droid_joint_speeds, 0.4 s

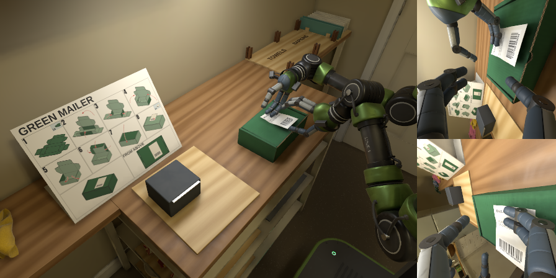R joints 2 14 83 90 -86 95, 578 -17 117, 10 76 -64, -4 -64 -77, 60, tips 0 -39 145, 12 38 146, -12 38 147. L joints -43 -7 127 -17 -102 39, 473 19 154, 89 4 -45, -45 -3 -90, 68, tips 0 43 146, 12 -42 147, -12 -42 147. Torso joints 662. Base. Camera 191 731 720, 49 -55 -68, -74 -67 1

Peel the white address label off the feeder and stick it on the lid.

[0.00, -0.01, 0.02, 0.00, 0.00, 0.01, 0.34, 0.000, 0.000, 0.000, 0.000, 0.000, 0.000, 0.000, 0.000, 0.000, 0.25, 0.01, -0.20, 0.09, 0.24, -0.17, 0.27, 0.000, 0.007, 0.000, 0.000, -0.006, 0.000, 0.000, -0.006, 0.000, 0.000, 0.000, 0.000, 0.000]
